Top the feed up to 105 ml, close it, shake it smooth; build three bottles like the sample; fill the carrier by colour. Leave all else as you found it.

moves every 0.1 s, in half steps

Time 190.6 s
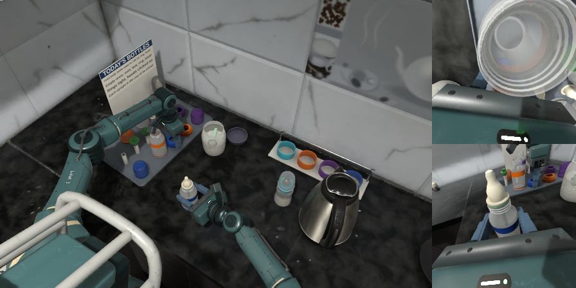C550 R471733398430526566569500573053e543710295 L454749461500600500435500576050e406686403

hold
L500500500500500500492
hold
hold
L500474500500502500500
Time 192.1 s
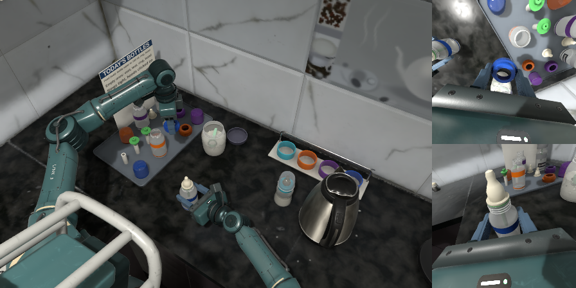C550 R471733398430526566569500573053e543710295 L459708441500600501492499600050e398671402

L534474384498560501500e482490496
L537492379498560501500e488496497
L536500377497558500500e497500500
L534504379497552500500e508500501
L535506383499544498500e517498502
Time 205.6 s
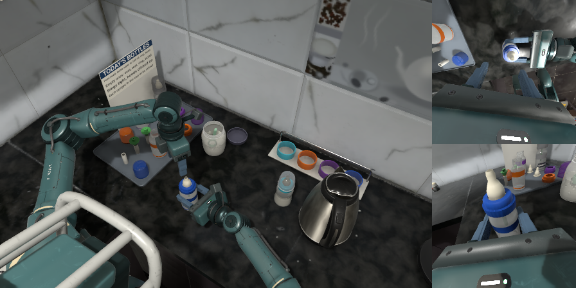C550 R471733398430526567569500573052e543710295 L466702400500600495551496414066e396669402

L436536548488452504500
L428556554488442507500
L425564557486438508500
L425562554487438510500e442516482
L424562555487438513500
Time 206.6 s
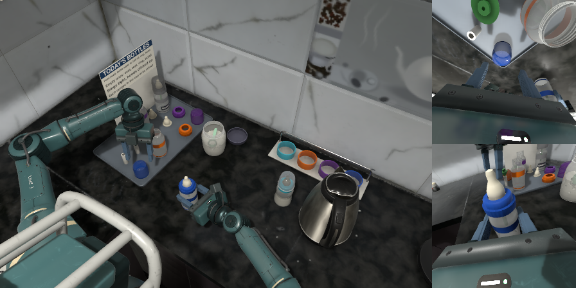C550 R471733398430526567569500573052e543710295 L430731427498597474600500491066e372680395

L484514512
hold
hold
hold
hold
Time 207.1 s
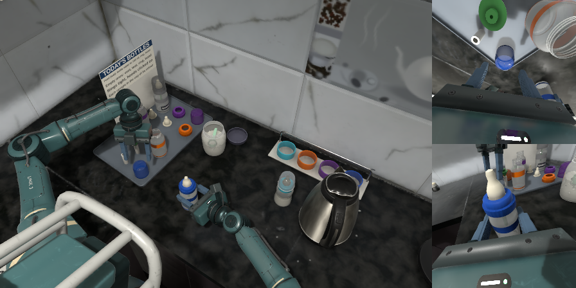C550 R471733398430526567569500573052e543710295 L429732428498597474600500492066e371680395

L500520497
L501542494
L499552493
L499552493
L499546493
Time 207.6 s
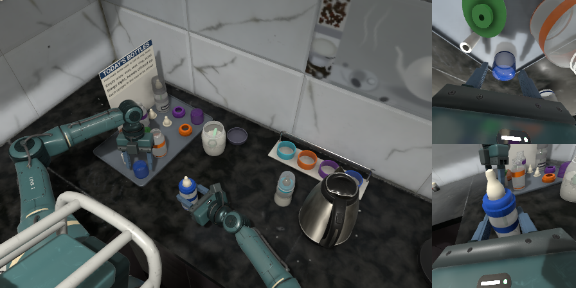C550 R471733398430526567569500573052e543710295 L429743426498597474600500492066e371682394

L499538496
L500522497
L500508500
hold
L500500500500500500497
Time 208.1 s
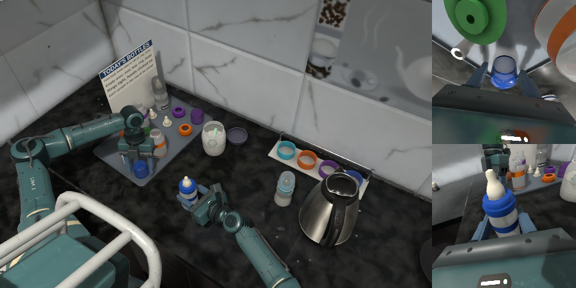C550 R471733398430526567569500573052e543710295 L428747426498597474600500492066e371683394

hold
L500500500500500500497
hold
L500500500500500500497
hold
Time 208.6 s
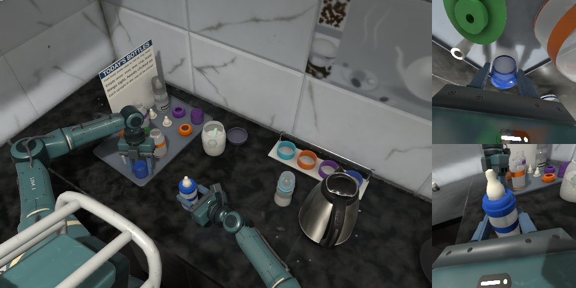C550 R471733398430526567569500573052e543710295 L429747426498597474600500492057e371683394

L500500500500500500497
hold
L500500500500500500497
hold
L500500500500500500497
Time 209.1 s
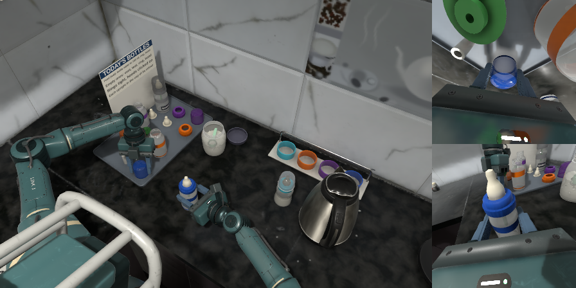C550 R471733398430526567569500573052e543710295 L429747426498597474600500492050e371683394

hold
hold
L500500500500500500497
hold
hold
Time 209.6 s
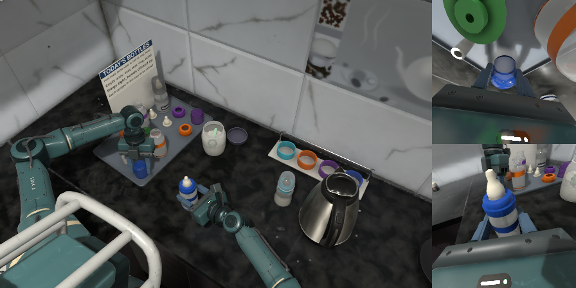C550 R471733398430526567569500573052e543710295 L429747426498597474600500492048e371683394

L502472499500498500500
L506446495500494500500
L526428482500486500500e502482503
L550424466498478501500e509480508
L567420452498470501500e519482508
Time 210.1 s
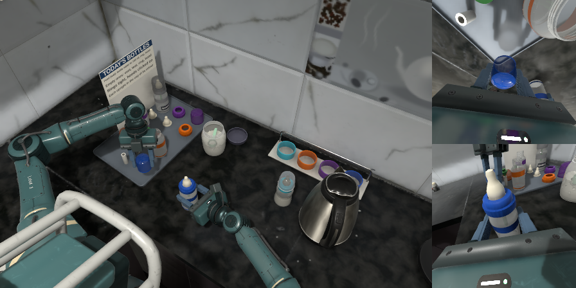C550 R471733398430526567569500573052e543710295 L436731421501597474600500505048e371680395

L576418445500462500500e524484511
L582416443500458500500e531480514
L584418442497454500500e541476516
L584420442497454500500e542472515
L582420443500456500500
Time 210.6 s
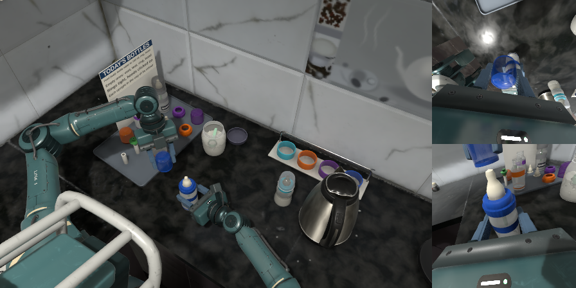C550 R471733398430526567569500573052e543710295 L458709405511597477590500543048e380674398

L578430446500462500500
L568448451497468500500
L553488463497476500500
L537524476499484498500
L520550487500488500500
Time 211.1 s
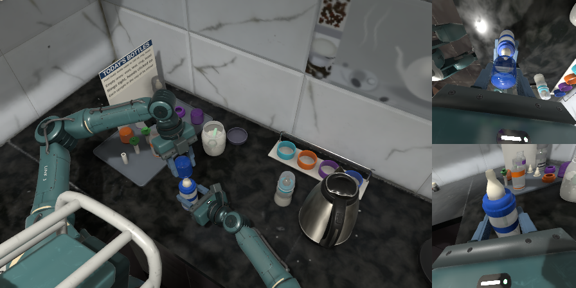C550 R471733398430526567569500573052e543710295 L473704395516597480578500563048e392670401

L509558495500492500500
L502558499
L498548501e489510499
L498528501
hold
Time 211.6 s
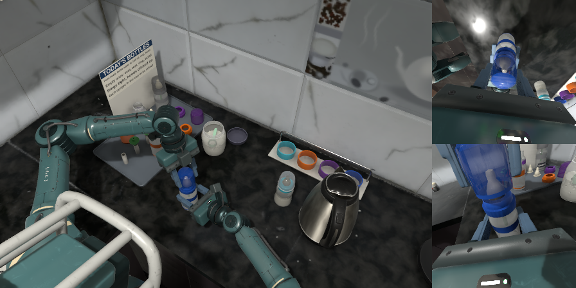C550 R471733398430526567569500573052e543710295 L473715395517597480576500565049e390674401

hold
L500500500
hold
hold
L495502504494500489508
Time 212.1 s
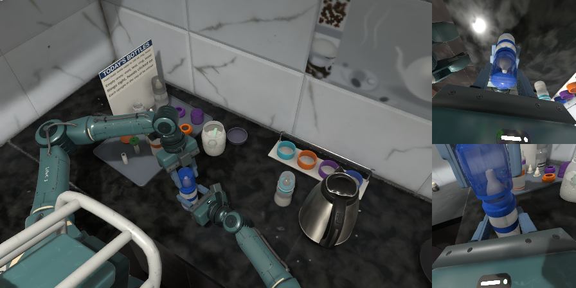C550 R471733398430526567569500573052e543710295 L474716395517596480576500565049e390674401

L491506507487500480500
L491508507484500477500
L495508504485500478500
L500506500492500486500
L505504496
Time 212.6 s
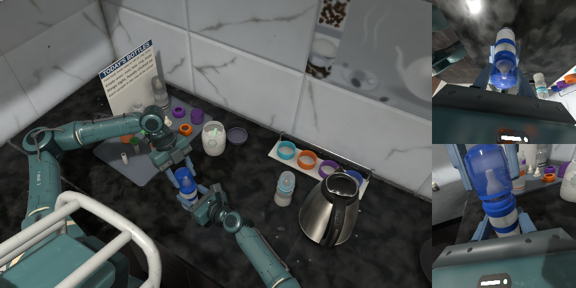C550 R471733398430526567569500573052e543710295 L472717396533589470576494565050e381678399

L509502493
L511500491
L509500493502500503500
L508500494502500506500
L505502496507500512500
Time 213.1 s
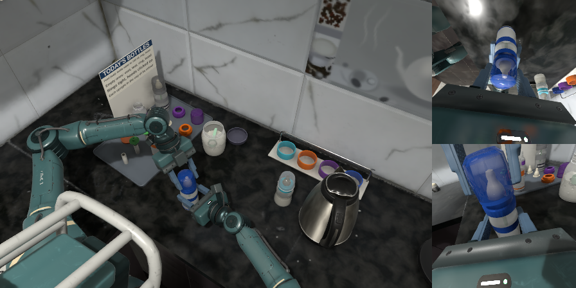C550 R471733398430525567569500572052e543710294 L474718395529591471576496565050e383678400

L503502500511500517500
L502502499512500516500
L502506499511500514500
L498510501507500509500
L497510502502500506500
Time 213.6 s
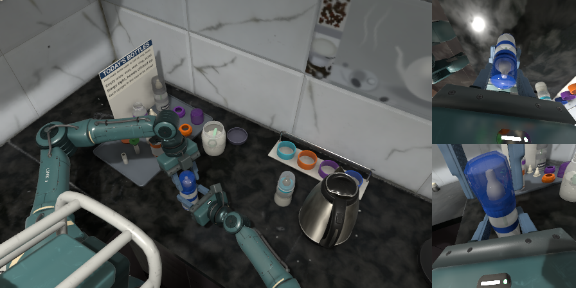C550 R471733398430526567569500572052e543710295 L474719395518596480576500565050e390676401

L497508502
L497508502501500502500
hold
hold
L498504501500500500490
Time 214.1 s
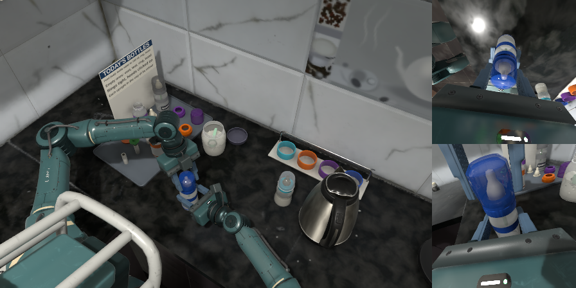C550 R471733398430526567569500572052e543710295 L474720395517596480576500565050e390676401

hold
hold
hold
L500510500
L500516500
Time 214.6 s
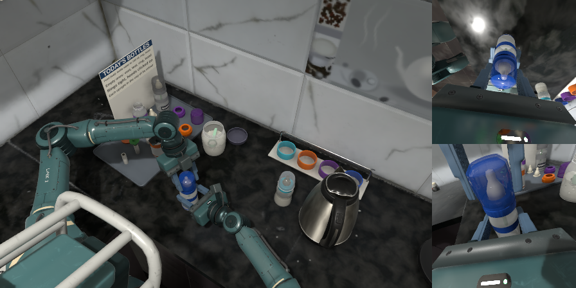C550 R471733398430525567569500573052e543710295 L474720395518596480576499565049e389676401

L500522500
L501528502
L500534500
L502538499
hold
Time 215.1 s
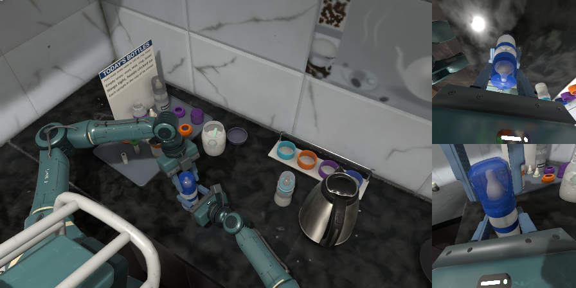C550 R471733398430525567569500572052e543711295 L474721395518596480576499565049e389677401

hold
hold
L500526500
L500514500
L500502500
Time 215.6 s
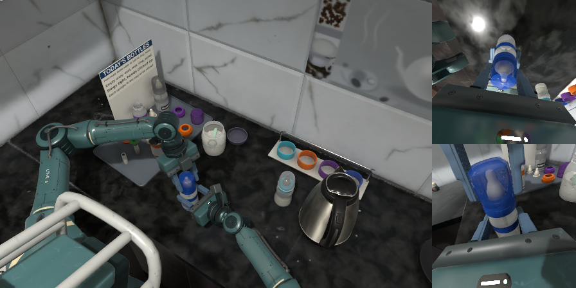C550 R471733398430525567569500572052e543710295 L474721395518596480576500565049e389677401

L500494500e503490500
L500490500e503488500
L499492498501500502500
hold
hold
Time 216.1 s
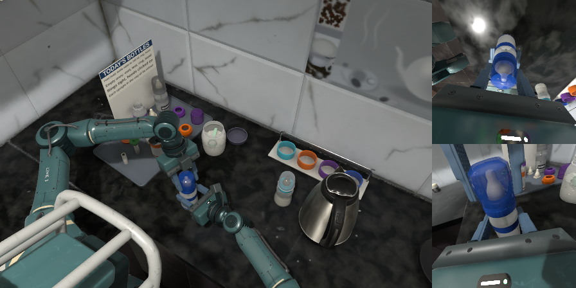C550 R471732398430525567569500573052e542710294 L473720395517597480576500565049e390675401

L500496500500500500517
hold
hold
hold
hold
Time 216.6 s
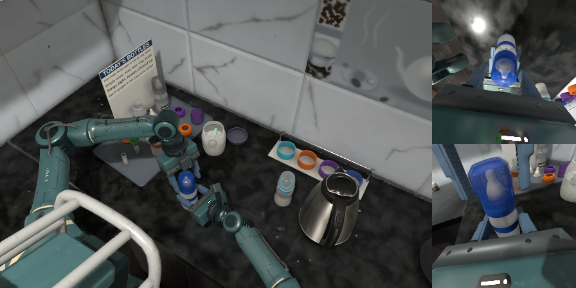C550 R471733398430526566569500573052e542710295 L474719395517597480576500565066e390675401

hold
hold
R500500500500500500522
hold
hold
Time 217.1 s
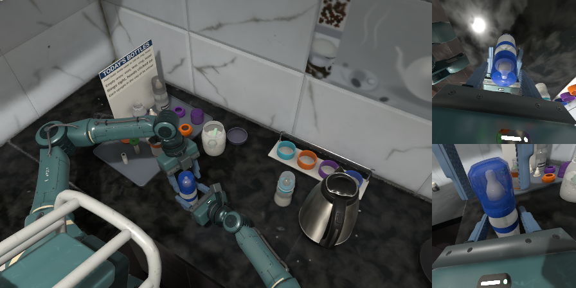C550 R471733398430526566569500573067e542710295 L473719395517597480576500565066e390675401

hold
hold
hold
hold
hold
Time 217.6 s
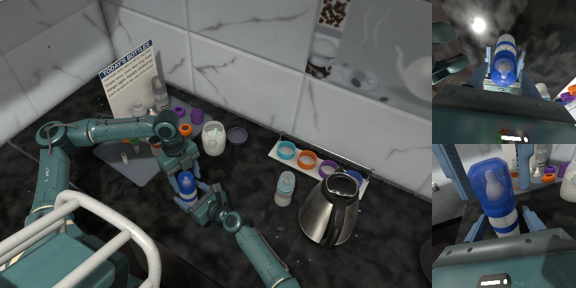C550 R471733398430526566569500573074e542710295 L473719395517597480576500565066e390675401

hold
L500478503
L497454505500500500486
L495440507
L492444509500496503500
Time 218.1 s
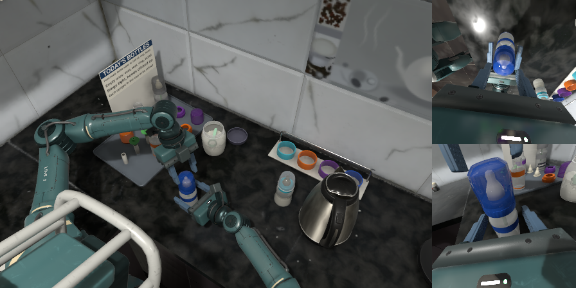C550 R471733398430526566569500573074e542710295 L473710396517597480576500565052e390673401

L484456525501488504500
L473474544501480507500
L459496568501466512500
L448514589502452516500e477496493
L442522601504440518500
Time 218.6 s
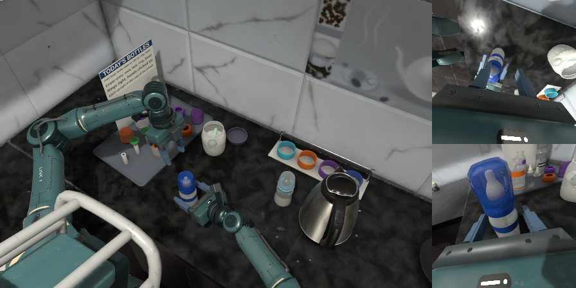C550 R471733398430526566569500573074e543710295 L463707413512598486552506585052e387671400

L442520604505434519500
L441522605506432518500
L441524605508434517500
L441522603510440515500
L446520593509450511500e507498502
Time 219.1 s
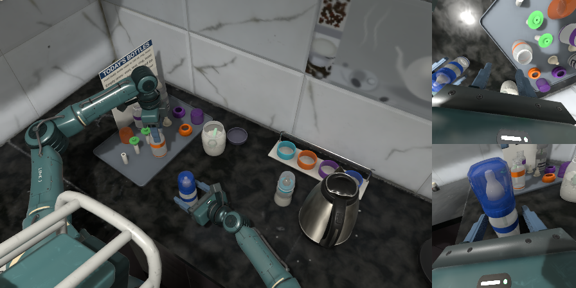C550 R471733398430526566569500573074e543710295 L446712440502600496495504600052e385672400

L460516572508466507500e506496501
L473510549505480503500e507500502
L487504526e503502500
Le499498498
hold
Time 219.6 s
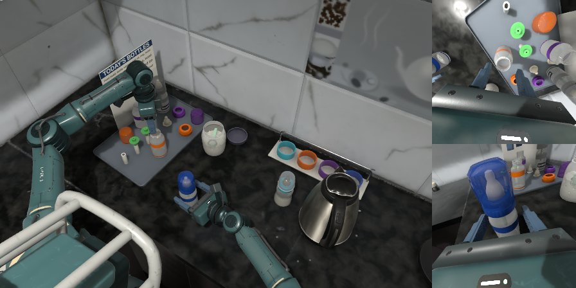C550 R471733398430526567569500573074e543710295 L441714449500600499482501598052e386671400

hold
hold
hold
L503524500
L504546499
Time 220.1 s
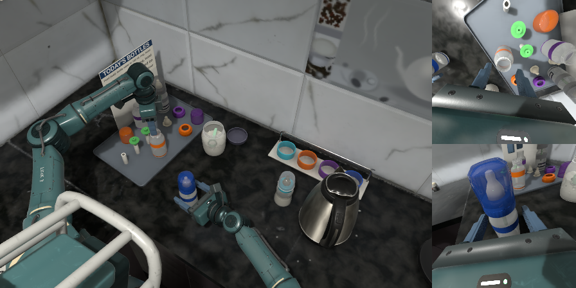C550 R471733398430526566569500573074e543710295 L442718449500600500482500598052e386672400

L503554500
L501544502
L500526500
hold
hold
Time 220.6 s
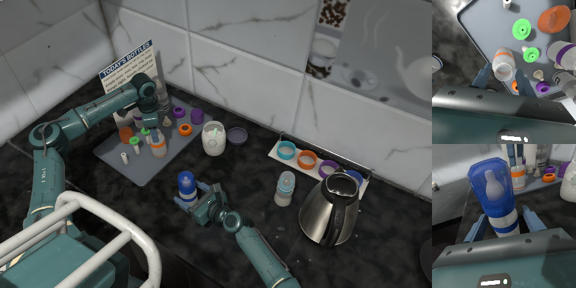C550 R471733398430526566569500573074e543710295 L442725449500600499482501598052e385675400

L500500500500500500493
hold
L500500500500500500493
hold
L500500500500500500493
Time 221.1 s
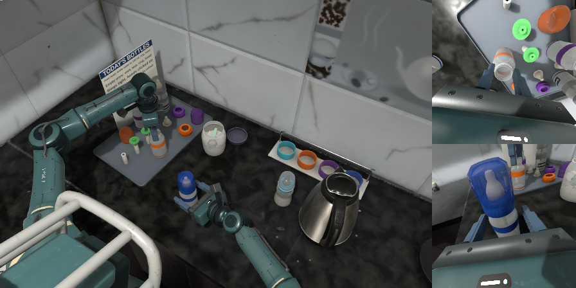C550 R471733398430526566569500573074e543710295 L442725449500600499482501598035e385675400

hold
L500500500500500500493
hold
hold
hold
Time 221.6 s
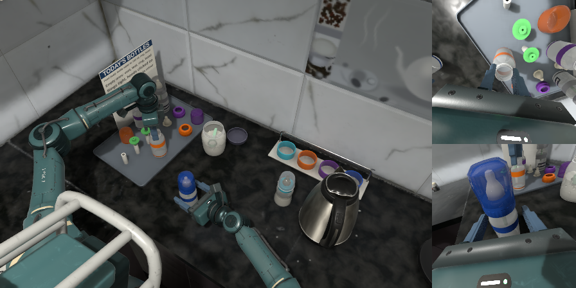C550 R471733398430526566569500573074e543710295 L442725449500600500482500598033e385675400

R516494485 L503474498500496500500
R532488470 L508452494500494500500
R541484462 L526454482500488500500
R540484463500500500506 L546472468500478500500
R543486464500502500500 L568490451500464500500e527488505
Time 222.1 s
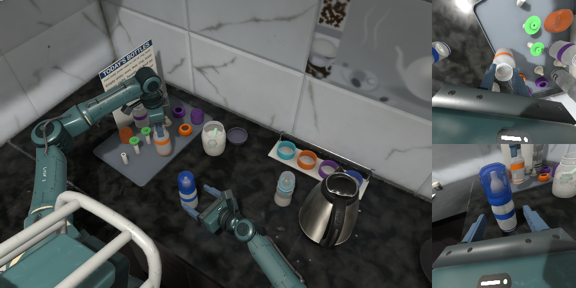C550 R480730390430526567569500572080e550708287 L449717444500600500469500595033e388673401

R545486467500504500500 L588496438500450500500e542488508
R551492490500510500500 L601500428498440501500e555490508
R555498521500518500500 L604502425497434500500e562492507
R560504550500526500500 L604504425499432498500e571492505
R564506564500530500500 L604502425499434498500e575492502
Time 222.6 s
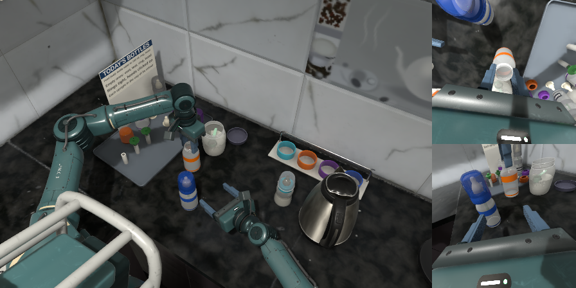C550 R494729394442526577580500560080e554705282 L476717425500600500423500563033e403670402

R553508558500524500500 L599502432500442500500e580494498
R538504541500516500500 L588504438500452500500e575496495
R519502521 L564518455499466498500e555502495
L539534472499478498500
L517544489
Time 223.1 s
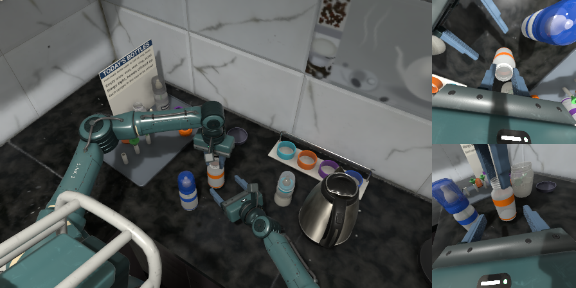C550 R501729401449526582585500552080e552703286 L494722413500600500406500534033e420670402

L505544496
R501500502 L500526500
hold
L498504501
hold
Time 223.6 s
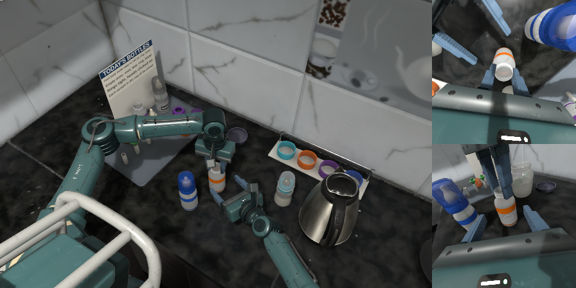C550 R501729402450526582585500552080e552703286 L495726412500600500406500534033e420672402

hold
L498504501500498500519
hold
hold
hold
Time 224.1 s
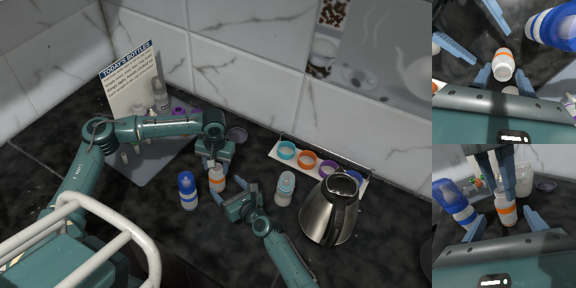C550 R501729402450526582585500552080e552703286 L494727413500600500406500533052e420673402

hold
hold
hold
hold
L500478500
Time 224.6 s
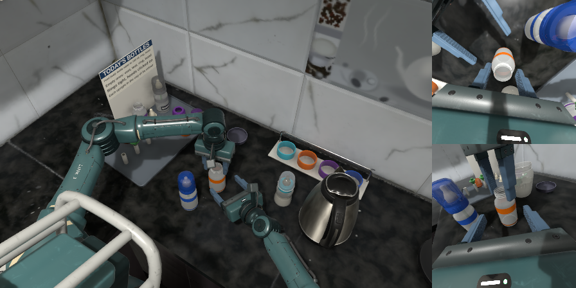C550 R501729402450526582585500552080e552703286 L494727413500600500406500533052e420673402

R498502504 L498456501500500500492
R490504520 L489446506500498500500
R481508540 L476452511501496502500
R476510547 L451470526504492502492
R475510543 L429488536507488502500e437488504
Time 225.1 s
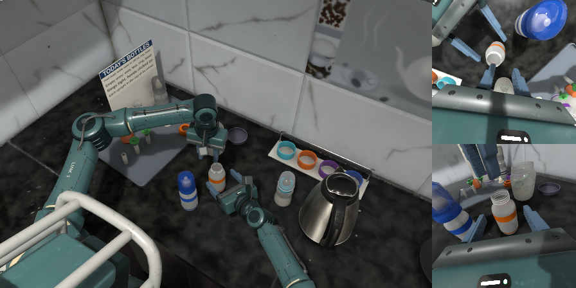C550 R497731410449526582585500552080e547706292 L487716416499600502404499529036e415669402

R477512539 L409498546510482500496
R479510535500500500492 L396500552510478500500
R488506520 L389500557511474501500
R497502505500502500492 L389500557513474500500
R503500500 L391500556514474499500
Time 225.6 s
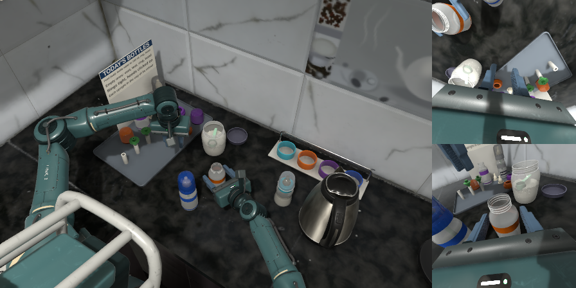C550 R494733415450526583585500552066e540708298 L458715431498599513400497507032e391670401

R500500500500500500492 L389500557514474499500e416508477
L389502557513474500500
R500500500500500500492 L391504556512476499500
L398508552512480499500
R500500500500500500492 L411512545509484498500
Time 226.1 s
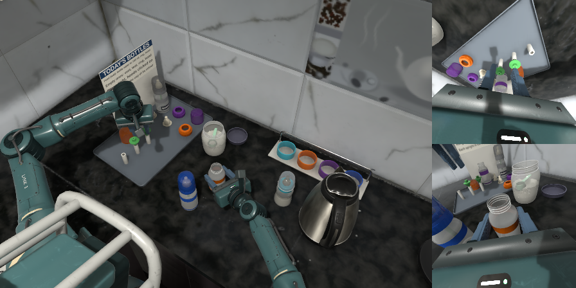C550 R493733415450526582585500552054e540708298 L430717445496597523401499486032e370674394

L435518534507490499500
R500500500500500500492 L458522521504494499500
L482514509
L495504504
L500500500
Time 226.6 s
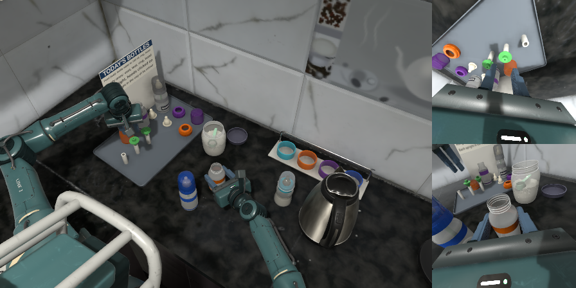C550 R494733415450526582585500552054e540708298 L422720449496597526402501482032e364676390

hold
hold
hold
L500524503
L498548504
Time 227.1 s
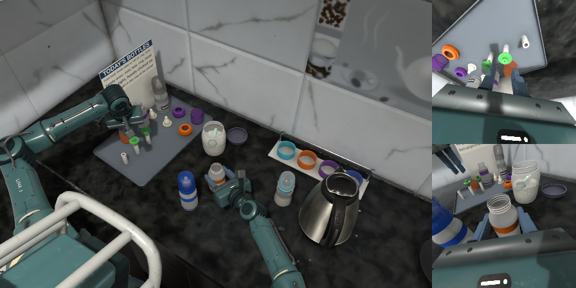C550 R493733415450526582585500552054e540708298 L422723449496597526402500482032e364677390

L499558506
L499548506
L500528503
hold
L500500500
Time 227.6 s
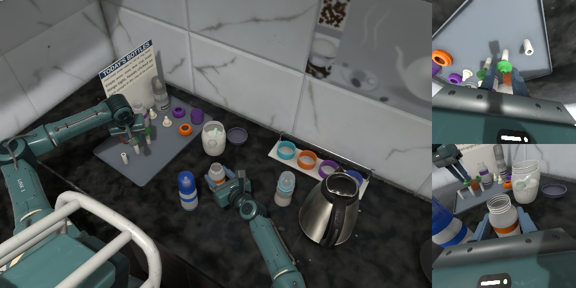C550 R493733415450526582585500552054e540708298 L422732450496597526402500482032e364678390

L500500500500500500496
hold
L500500500500500500496
hold
L500500500500500500496
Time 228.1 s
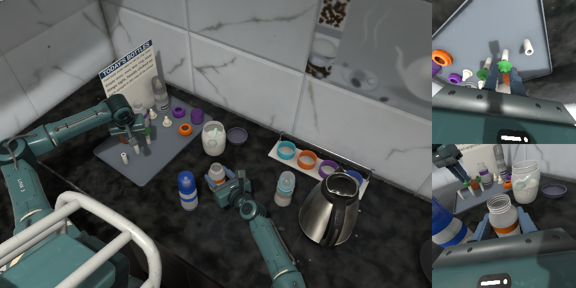C550 R493733415450526582585500552054e540708298 L421732450496597526402500482021e364678390

hold
L500500500500500500496
hold
L500500500500500500496
hold
